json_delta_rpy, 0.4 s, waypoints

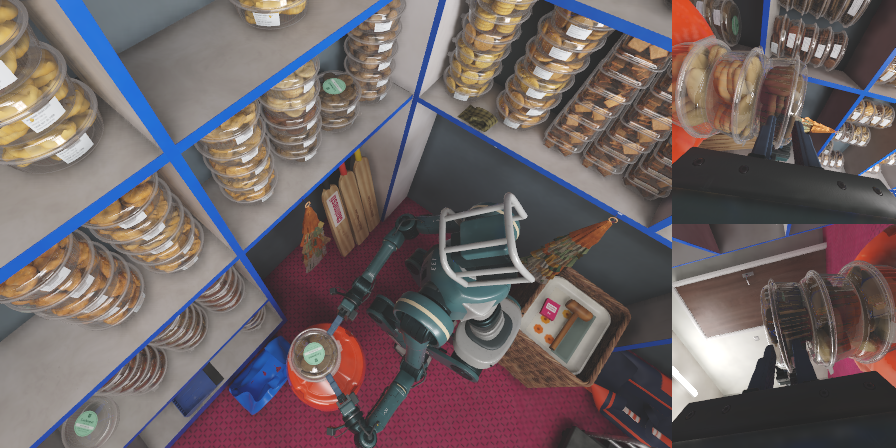R 260 399 627, -11 99 -1, 1 -1 -100, 24. L 161 516 628, 96 -26 -2, 2 0 100, 24. Camera 119 539 1876, 30 -35 -89, -75 -66 0

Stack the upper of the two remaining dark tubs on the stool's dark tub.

{"right": {"position": {"x": 0.8, "y": -5.1, "z": 1.0}, "rotation": {"roll": 0.0, "pitch": 0.0, "yaw": 0.1}}, "left": {"position": {"x": -4.4, "y": 1.5, "z": 0.3}, "rotation": {"roll": -0.2, "pitch": 0.1, "yaw": 0.0}}}
